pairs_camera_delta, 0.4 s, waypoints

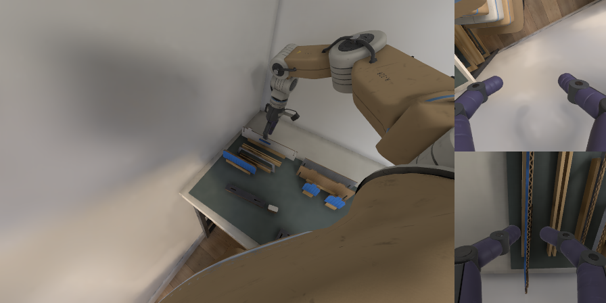R 175 -73 761, -5 67 74, -57 59 -57, 20, tips 0 -19 146, 0 18 147. L -339 163 58, -1 62 78, -87 38 -31, 60, tips 0 39 146, 0 -38 146. Base. Head -31 52. Camera 650, 0 -62 -78

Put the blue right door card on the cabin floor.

R: position x=+1 y=+17 z=+23 rotation rx=+0.2 ry=+0.0 rz=-0.1 grip=+1 thumb thumb_x=+0 thumb_y=+0 thumb_z=+0 index index_x=+0 index_y=+0 index_z=+0 | L: position x=+0 y=+0 z=+0 rotation rx=-0.1 ry=+0.0 rz=+0.0 grip=-1 thumb thumb_x=+0 thumb_y=+0 thumb_z=+0 index index_x=+0 index_y=+0 index_z=+0 | base forward=+0 left=+0 turn_left=+0.0
